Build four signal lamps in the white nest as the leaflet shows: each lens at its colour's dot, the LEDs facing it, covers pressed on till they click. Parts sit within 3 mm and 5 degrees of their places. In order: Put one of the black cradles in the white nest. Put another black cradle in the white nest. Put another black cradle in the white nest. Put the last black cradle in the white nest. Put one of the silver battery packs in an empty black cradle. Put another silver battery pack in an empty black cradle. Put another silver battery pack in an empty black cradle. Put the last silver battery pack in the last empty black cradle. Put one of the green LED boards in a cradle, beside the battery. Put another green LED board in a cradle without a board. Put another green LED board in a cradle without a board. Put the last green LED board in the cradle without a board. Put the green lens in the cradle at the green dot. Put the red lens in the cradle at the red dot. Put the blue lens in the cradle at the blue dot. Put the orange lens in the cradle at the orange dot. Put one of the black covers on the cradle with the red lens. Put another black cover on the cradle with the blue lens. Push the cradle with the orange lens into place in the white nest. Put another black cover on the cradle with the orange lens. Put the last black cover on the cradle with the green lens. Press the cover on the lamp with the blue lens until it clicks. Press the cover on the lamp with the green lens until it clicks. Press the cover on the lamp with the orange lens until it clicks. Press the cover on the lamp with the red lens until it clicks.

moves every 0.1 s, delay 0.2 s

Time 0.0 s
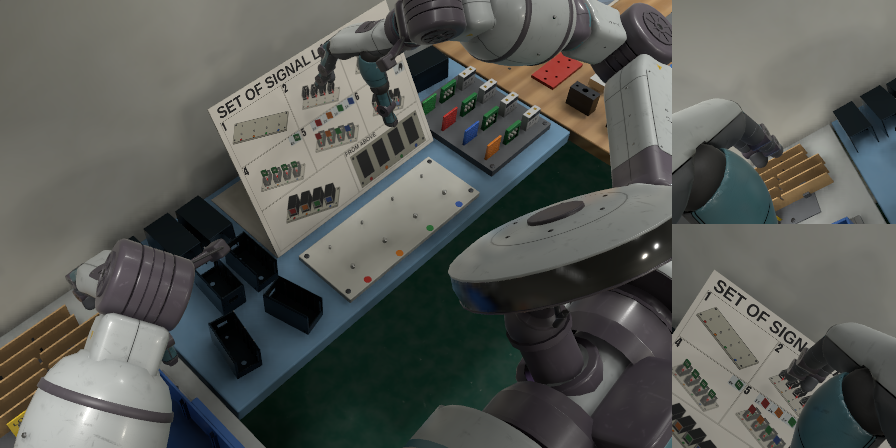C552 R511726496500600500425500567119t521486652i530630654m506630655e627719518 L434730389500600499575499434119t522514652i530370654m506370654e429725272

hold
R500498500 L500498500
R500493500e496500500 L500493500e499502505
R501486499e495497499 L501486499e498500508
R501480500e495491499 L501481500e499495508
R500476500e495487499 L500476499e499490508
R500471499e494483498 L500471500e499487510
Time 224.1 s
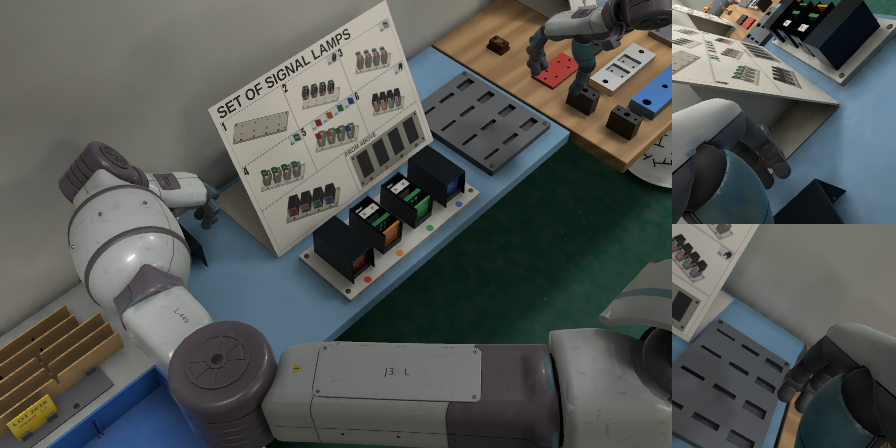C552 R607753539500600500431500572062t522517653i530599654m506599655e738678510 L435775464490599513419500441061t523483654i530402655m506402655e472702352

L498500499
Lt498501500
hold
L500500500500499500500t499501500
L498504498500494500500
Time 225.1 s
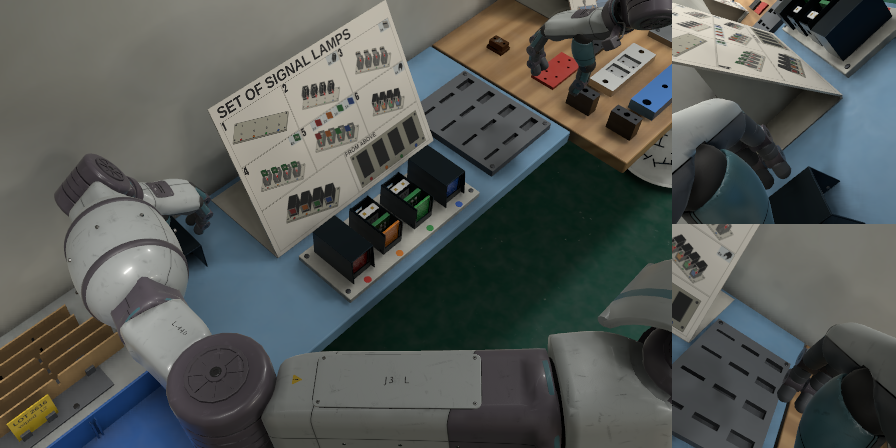C552 R607753539500600500431500572062t522517653i530599654m506599655e738678510 L433778461489599511425500433061t521483653i530402655m506402655e472703348

L499500499t500499500i500501500m500501500
Li500498500
Lt500503500i500498500
Lt500499500i500502500m500502500
Lt500495500i500505500m500505500
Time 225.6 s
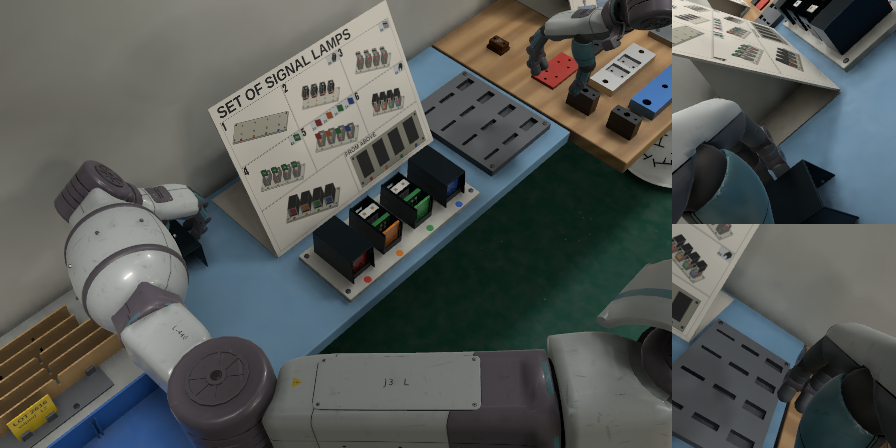C552 R607753539500600500431500572062t522517653i530599654m506599655e738678510 L432780461489599511426500433056t521480653i530404654m506404655e472704348

hold
Lt500501500i499500500m499500500
Lt500494499i500503499m500501499
Lt501487498i500508499m500504499
L500498500t501482497i500511498m500506498e499494500
L500487500m500506499
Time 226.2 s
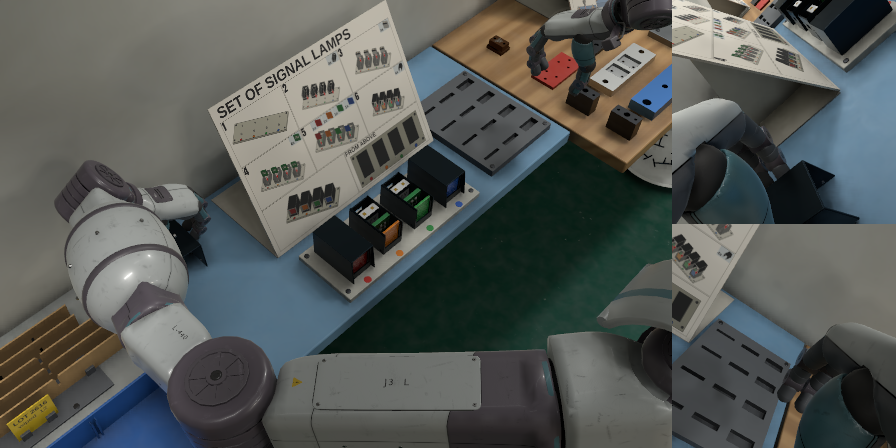C552 R607753539500600500431500572062t522517653i530599654m506599655e738678510 L432780461489599511426500433050t521477653i530407654m506406654e472704348

L500472500t501483497i500511498m500506499
L501459500
L503453498e497479491
L514458489e497479477
L527468480500499500500e498484462
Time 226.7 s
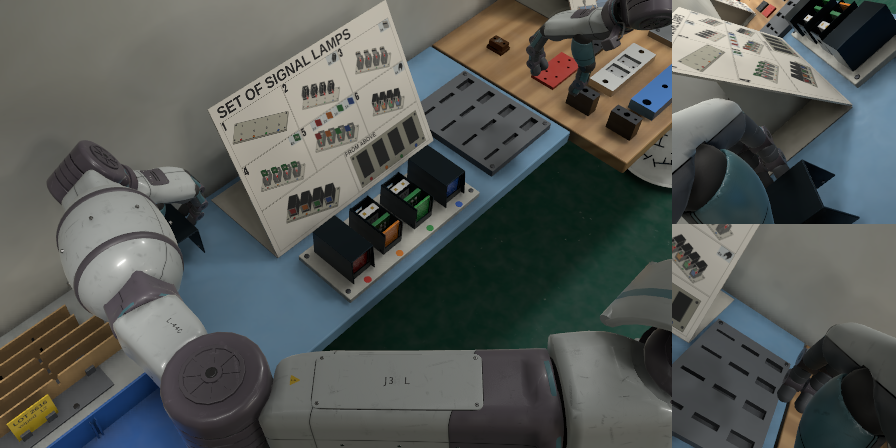C552 R607753539500600500431500572062t522517653i530599654m506599655e738678510 L432767461489599511426500433049t521477653i530408654m506407654e471699346

L536483473e501490453
L541491470e503494453
L544498472e505496456
L547501477e506498461
L550501486500500498500e505499472
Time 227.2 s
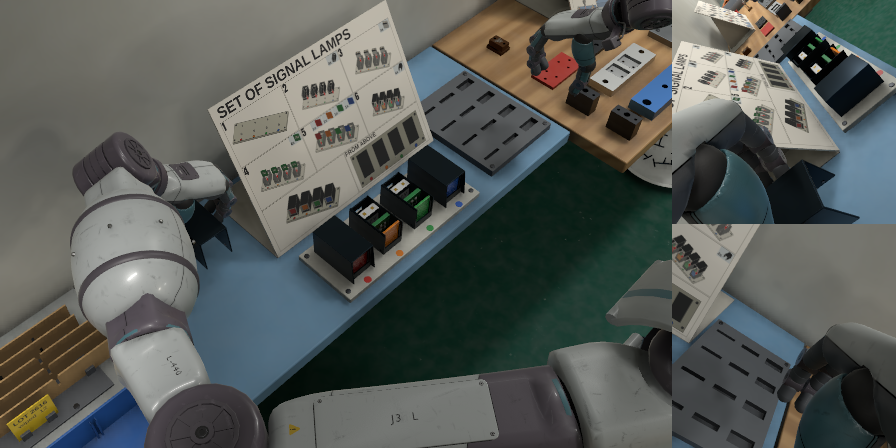C552 R607753539500600500431500572062t522517653i530599654m506599655e738678509 L451755448488599512427499432049t521477653i530408654m506407654e472690322

L552502495e503498484
L552502505
L551501513500500499500
L549500520
L548500523e496498520
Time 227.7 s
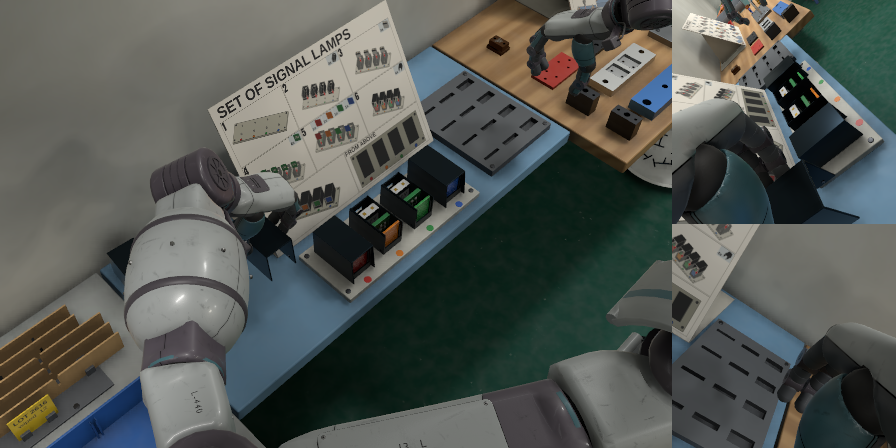C552 R607753539500600500431500572062t522517653i530599654m506599655e738678509 L476755446489599511427500431049t521477653i530408654m506407654e473689314

L546500526e496498524
L545500528e496499528
L545500528501499499500e496498529
L544502528
L543503526
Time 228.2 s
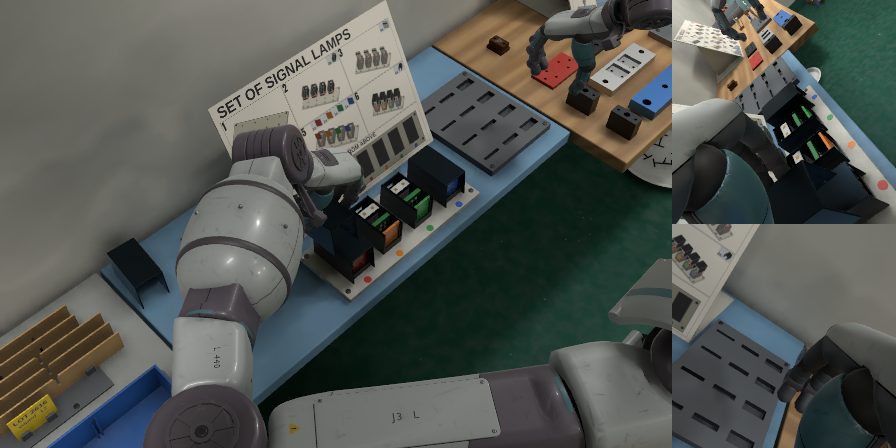C552 R607753539500600500431500572062t522517653i530599654m506599655e738677510 L500755459489599511428500431049t521477653i530408654m506407654e471689326

L539505524
L529510518e500502525
L518512511
L508508505
hold
